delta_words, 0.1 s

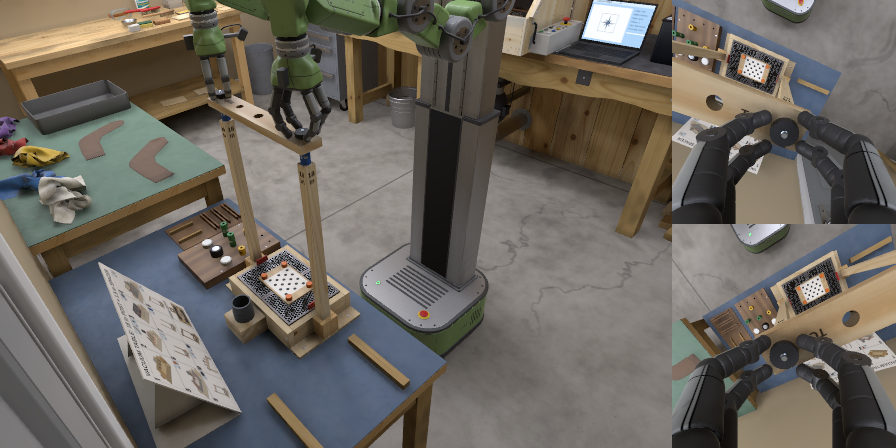R -308 399 1103, 0 100 0, 26 0 -97, 25, tips 18 -21 147, 18 21 147, -18 21 146, -18 -21 147. L -92 399 857, 0 100 0, 88 0 -48, 26, tips 18 21 147, 18 -21 147, -18 -21 146, -18 21 146. Base. Camera 1663, -4 60 80, 100 6 0

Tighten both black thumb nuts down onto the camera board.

R right 1 down 2 away 1 close 10t500505500i500495500m500493500r500505500 L down 2 near 1 close 10t500495500i500505500m500504500r500495500 B500500500
